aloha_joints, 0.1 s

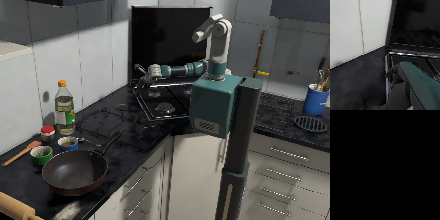R joints 67 67 -75 104 -144 72 -61, 611 -350 988, 42 21 -88, 43 -90 -1, 51, tips 15 2 124, 15 91 125, 6 44 74, -10 40 66, -22 39 60. Torso joints 737. Base. Camera -250 1185 1751, 36 -82 -45, -90 -42 6
[1.171, 1.170, -1.315, 1.816, -2.512, 1.259, -1.064, 0.53, 0.015, 0.002, 0.124, 0.015, 0.091, 0.125, 0.006, 0.044, 0.074, -0.010, 0.040, 0.066, -0.022, 0.039, 0.060, 0.737, 0.000, 0.000, 0.000]

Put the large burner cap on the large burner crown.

[1.160, 1.079, -1.323, 1.774, -2.548, 1.211, -1.089, 0.52, 0.015, 0.002, 0.124, 0.015, 0.091, 0.126, 0.006, 0.044, 0.074, -0.010, 0.040, 0.066, -0.021, 0.039, 0.060, 0.737, 0.000, 0.000, 0.000]
